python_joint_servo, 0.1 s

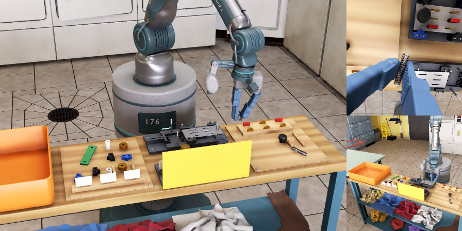R joints -28 25 102 -4 54 -146, 502 231 921, 0 -6 -100, -6 -100 6, 11. Torso joints 93. Base. Camera 1927 -116 1725, -87 9 -48, 10 99 0
arm.servo_j([-0.481, 0.442, 1.789, -0.069, 0.940, -2.556])
arm.gripper.move(0.011)
torso.move(0.093)
base.move(0.000, 0.000, 0.000)

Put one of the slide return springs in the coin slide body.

arm.servo_j([-0.440, 0.387, 1.779, -0.084, 1.069, -2.237])
arm.gripper.move(0.009)
